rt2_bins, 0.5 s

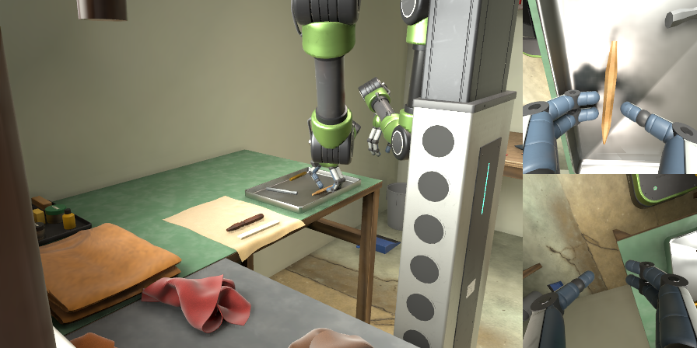R 344 -506 106, 0 -1 -100, 22 98 -1, 44, tips 0 -31 145, 12 30 147, -12 30 147. L 398 -238 9, 0 -1 -100, 100 -3 0, 26, tips 0 22 130, 12 -21 131, -12 -21 131. Base. Camera -468 974 534, 66 -69 -30, -72 -69 -1

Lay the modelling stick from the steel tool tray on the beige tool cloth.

0 128 128 128 128 128 128 167 128 128 128 128 128 128 128 128 128 128 128 126 128 128 128 202 128 128 128 128 128 128 128 128 128 128 128 128
